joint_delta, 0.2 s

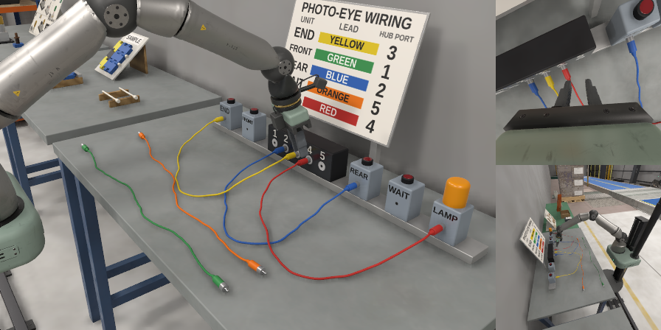R joints 24 48 11 70 -12 45 7, 717 -212 108, 29 -9 -95, -30 -95 0, 27. Torso joints 530. Base. Camera -7 -968 573, 54 72 -44, 80 -60 0

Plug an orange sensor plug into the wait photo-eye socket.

R505443462603505426571500 B500500500
